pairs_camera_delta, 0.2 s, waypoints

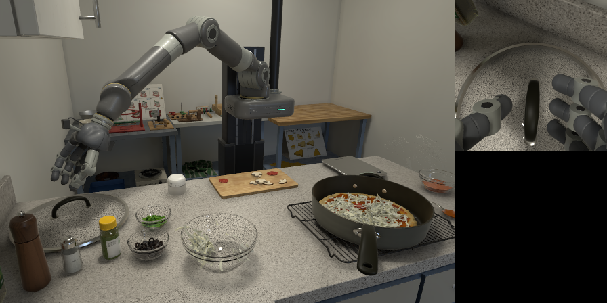R -449 82 902, -40 90 -18, -71 -19 68, 43, tips 0 -34 176, 30 32 178, 0 32 178, -30 32 178. Base. Camera 1415, 0 -94 -33

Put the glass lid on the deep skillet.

position x=-8 y=+25 z=-1 rotation rx=+0.2 ry=-0.6 rz=+0.4 grip=-1 thumb thumb_x=+0 thumb_y=+0 thumb_z=+0 index index_x=+0 index_y=+0 index_z=+0 middle middle_x=+0 middle_y=+0 middle_z=+0 ring ring_x=+0 ring_y=+0 ring_z=+0
